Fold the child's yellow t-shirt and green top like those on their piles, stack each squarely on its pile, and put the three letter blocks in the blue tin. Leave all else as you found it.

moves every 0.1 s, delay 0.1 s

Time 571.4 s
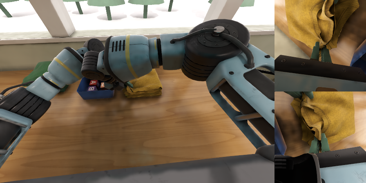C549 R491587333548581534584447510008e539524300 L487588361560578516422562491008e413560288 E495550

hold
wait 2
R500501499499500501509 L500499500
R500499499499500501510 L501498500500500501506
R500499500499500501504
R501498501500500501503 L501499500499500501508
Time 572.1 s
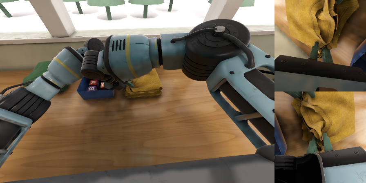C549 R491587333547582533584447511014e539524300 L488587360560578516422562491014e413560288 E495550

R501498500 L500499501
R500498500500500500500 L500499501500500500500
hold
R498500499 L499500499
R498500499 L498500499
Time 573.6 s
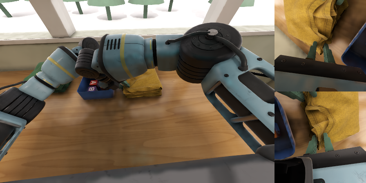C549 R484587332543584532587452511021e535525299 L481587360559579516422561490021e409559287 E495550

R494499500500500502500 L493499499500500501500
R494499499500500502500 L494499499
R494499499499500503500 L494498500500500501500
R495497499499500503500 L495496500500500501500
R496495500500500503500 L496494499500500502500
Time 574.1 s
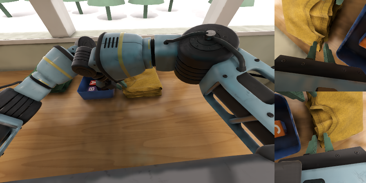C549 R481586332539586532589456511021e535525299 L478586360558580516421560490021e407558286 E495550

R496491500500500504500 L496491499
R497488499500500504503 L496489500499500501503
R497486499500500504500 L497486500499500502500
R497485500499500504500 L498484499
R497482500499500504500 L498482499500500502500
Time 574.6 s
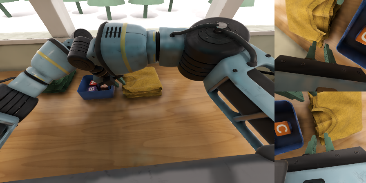C549 R479579332532589531592463511024e537522299 L476579359556582516419557490024e406554287 E495550

R498482500500500504500 L498482500500500502500
R499488500500500503500 L499488500
hold
hold
hold
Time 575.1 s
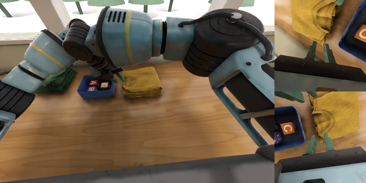C549 R479574332529591531594466511024e539520299 L475574359554583516418556490024e407551288 E495550

R504490496499497501506e510491500 L496490500500498501506
R508480493498494502512e516485501 L491480499500496503512
R511476492497493503500e520483501 L489476497500494503500
R512478492497493502506e521487501 L489478496499494502506
R514479493497493501500 L489481495499494502500
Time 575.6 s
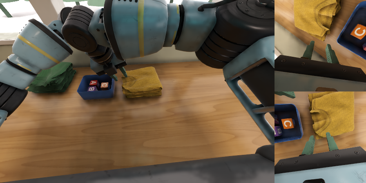C549 R482566329523592530593470520042e545514300 L472566359550584519417553484042e405547288 E495550

R515480494498492501506 L489481494499493502506
R516483494498492501500 L488483493499492502500e489489495
R517485494498492500504 L489484492499492502504e488488494
R518487495498491500500 L488487492499492501500
R520489497498490500504 L488489491499492500504
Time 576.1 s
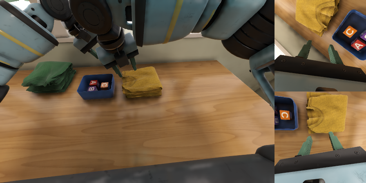C549 R492556325517594530588472538052e560509300 L465555354544586525419550470052e398540285 E495550

R522490497498490499500 L488490490499491500500
R523490497498490498504 L488490488499490501504
R524490497498489498500 L488490485499490501500
R526491497498488498504e529495495 L487490483498490500504
R528492497499488497500 L487491481498489500500
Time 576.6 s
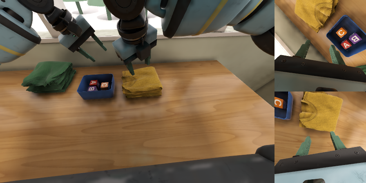C549 R505550324513595530578472556064e575507298 L458550347538587531425549455064e391538280 E495550

R529492497499487497504 L487492479498488500504
R531493497499487496500 L487493477498488500500
R532493497499486496504 L487493476497487500504
R534494497499486495500 L486494474497486500500
R536494498499485495504 L486494472497486500504
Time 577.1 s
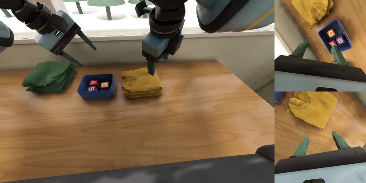C549 R522546322512594532558468575072e592508294 L450546334530589536439546436072e382536273 E495550

R537495498500485495500e534503486 L486495471497486500500
R538497498500484494504e536503483 L486497470497486500504
R539498498500484494500 L486498468497485500500
R537498499500485494500 L486499470497486500500e487494484
R523499499500490496500 L491500481498491500500e492494489
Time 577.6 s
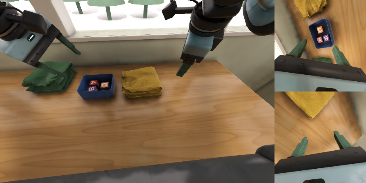C549 R543544321511593535530463588080e611511285 L442544318519590539459543419080e374534264 E495550

R508500500 L497500494
L500500500499500500500
L500501501
hold
hold
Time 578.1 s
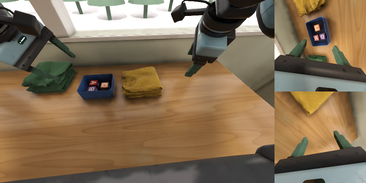C549 R545545321511593536527463589080e613512284 L442545316518591538462542418080e373534263 E495550

hold
L501500500
hold
hold
hold
hold
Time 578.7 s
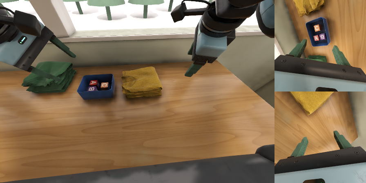C549 R545545321511593536527463589080e613512284 L442544316518591538462542418080e373534263 E495550

hold
hold
hold
hold
hold
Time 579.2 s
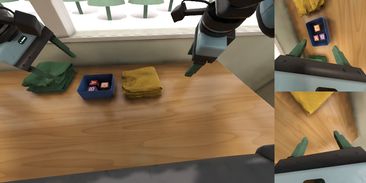C549 R545545321511593536527463589080e613512284 L442544316518591538462542418080e373534263 E495550

done
